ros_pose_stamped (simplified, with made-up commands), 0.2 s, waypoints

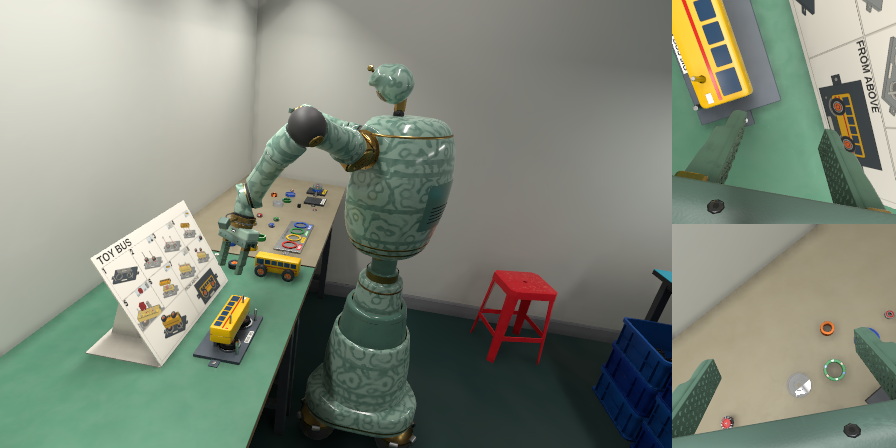R 749 -169 327, 64 3 -77, 4 -100 0, 110. L 168 595 149, 1 28 -96, 100 2 1, 60. Base. Camera -653 1249 720, 54 -75 -37, -78 -62 12
right_pose: {position: {x: 0.7492, y: -0.1693, z: 0.3270}, orientation: {x: -0.939, y: -0.020, z: -0.342, w: 0.009}}
right_gripper: {position: 0.1100}
left_pose: {position: {x: 0.1680, y: 0.5954, z: 0.1494}, orientation: {x: -0.691, y: -0.709, z: -0.103, w: 0.096}}
left_gripper: {position: 0.0604}
base: {forward: 0.0000, left: 0.0000, turn_left: 0.000}

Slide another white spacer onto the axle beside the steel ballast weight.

right_pose: {position: {x: 0.7493, y: -0.1691, z: 0.3272}, orientation: {x: -0.939, y: -0.020, z: -0.342, w: 0.009}}
left_pose: {position: {x: 0.2095, y: 0.5643, z: 0.1518}, orientation: {x: -0.755, y: -0.634, z: -0.131, w: 0.100}}
left_gripper: {position: 0.0553}
base: {forward: 0.0000, left: -0.0001, turn_left: 0.000}
